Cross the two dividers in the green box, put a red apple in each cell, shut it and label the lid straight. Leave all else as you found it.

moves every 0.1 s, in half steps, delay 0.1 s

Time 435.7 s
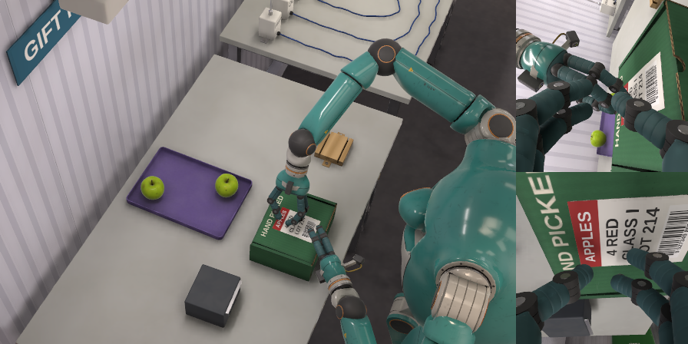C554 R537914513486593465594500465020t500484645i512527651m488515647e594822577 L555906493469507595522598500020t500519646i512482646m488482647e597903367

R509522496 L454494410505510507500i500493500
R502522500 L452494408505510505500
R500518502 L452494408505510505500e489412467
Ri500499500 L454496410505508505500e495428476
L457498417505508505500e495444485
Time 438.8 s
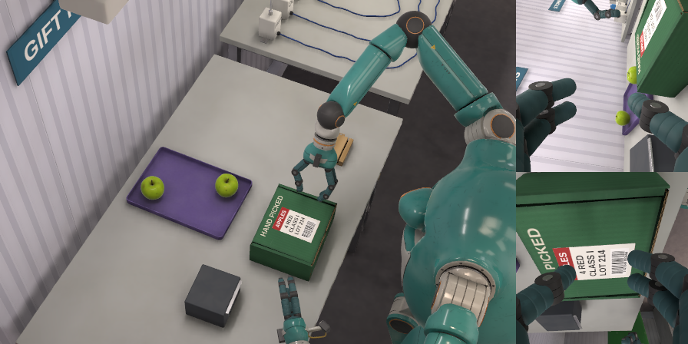C554 R554903531486593465594500465045t500468645i512530647m488530647e613813594 L536902454483497598511599505045t500532646i512470646m488470647e589865350

R521480592
R518482586
R514486567
R509492545
R504496521
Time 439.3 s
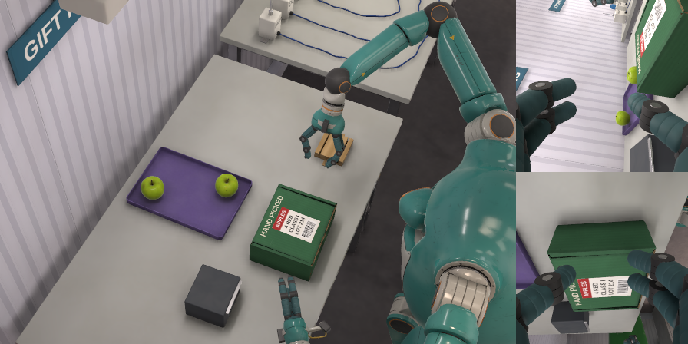C554 R559898555486593465594500465045t500468645i512530647m488531647e630815605 L536902454483497598511599505045t500532646i512470646m488470647e589865350

hold
R500500500
hold
hold
hold
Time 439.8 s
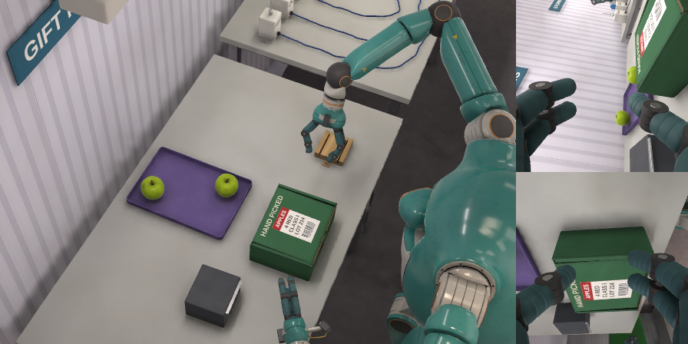C554 R560897558487593465594500465045t500468645i512530647m488531647e632815606 L536902454483497598511599505045t500532646i512470646m488470647e589865350

hold
hold
hold
hold
hold
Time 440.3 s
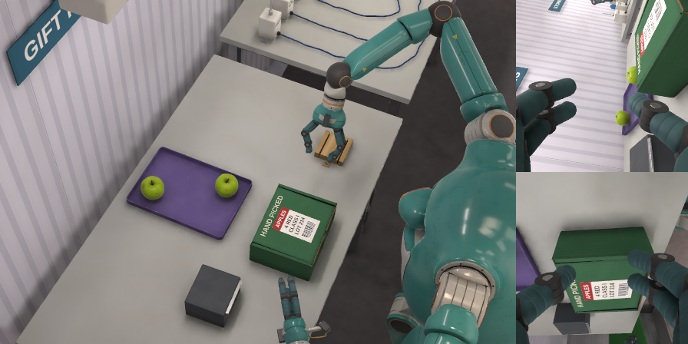C554 R560897558487593465594500465045t500468645i512530647m488531647e632815606 L536902454483497598511599505045t500532646i512470646m488470647e589865350

done
